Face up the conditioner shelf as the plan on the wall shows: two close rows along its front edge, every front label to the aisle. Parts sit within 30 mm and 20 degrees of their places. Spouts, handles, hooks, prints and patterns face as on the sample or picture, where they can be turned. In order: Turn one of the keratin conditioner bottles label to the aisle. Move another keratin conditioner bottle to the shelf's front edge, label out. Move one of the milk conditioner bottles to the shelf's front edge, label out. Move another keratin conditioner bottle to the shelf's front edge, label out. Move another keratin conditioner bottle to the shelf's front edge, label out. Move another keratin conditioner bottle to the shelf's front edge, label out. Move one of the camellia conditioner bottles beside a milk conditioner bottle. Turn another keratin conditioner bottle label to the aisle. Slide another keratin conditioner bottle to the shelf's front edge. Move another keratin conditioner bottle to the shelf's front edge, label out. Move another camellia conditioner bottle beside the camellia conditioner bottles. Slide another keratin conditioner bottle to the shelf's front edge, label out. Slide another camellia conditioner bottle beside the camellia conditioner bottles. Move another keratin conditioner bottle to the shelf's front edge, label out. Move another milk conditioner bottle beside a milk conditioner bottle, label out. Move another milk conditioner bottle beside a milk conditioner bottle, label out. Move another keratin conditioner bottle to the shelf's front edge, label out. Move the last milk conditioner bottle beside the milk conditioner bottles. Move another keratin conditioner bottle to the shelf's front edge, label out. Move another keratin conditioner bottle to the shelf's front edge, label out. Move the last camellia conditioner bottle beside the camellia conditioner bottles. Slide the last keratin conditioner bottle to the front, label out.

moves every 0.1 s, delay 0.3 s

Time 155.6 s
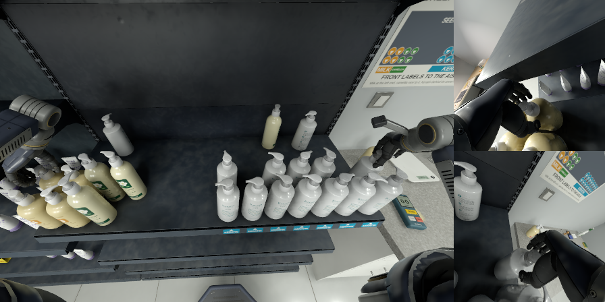C546 R629606341500600502557499582049t515515624i521580625m504578625r488575621l472578609e625590248 L358610330497600500590503543051t515487624i521421626m504422625r487423622l473420610e381556263

R499476499499500500500 L504475508500505499500
R499484499 L507484516500509498500
R500492500 L512492529500516499500e508494517
L517495540501521500500e510495520
L521496548501525500500e513497526
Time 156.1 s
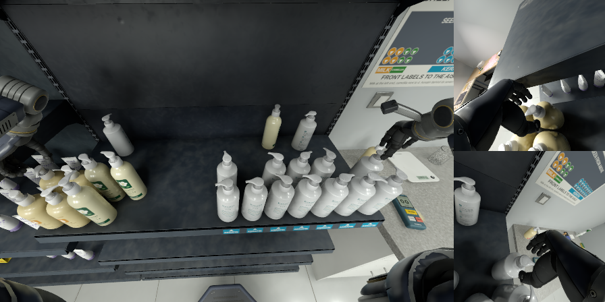C546 R629595342500600500557500582049t515515624i521579625m504579625r488578621l472580609e627582252 L359599332499600500592501539049t515485624i521421626m504421625r487421622l473419609e381551264

L522495552500528500500e515501527
L523495553501530501500e516502528
L523496553501530500500e518502527
L522496552501528500500e521503529
L520496549501526500500e523504529
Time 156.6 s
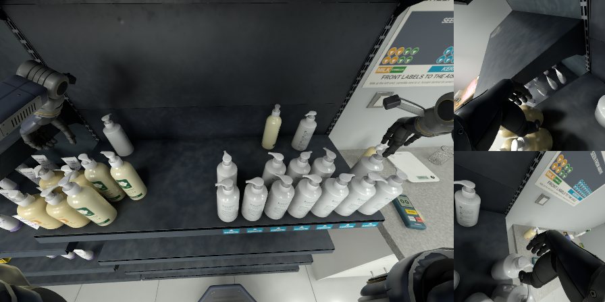C546 R629593342500600500557500582049t515515624i521579625m504579625r488578621l472580609e627581253 L368596355501600500600499499049t515485624i521421626m504421625r487421622l473419609e387549276

L517496541501522500500
L513497531501518500500
L509498520501512500500
L505499511501507501500
L501499503
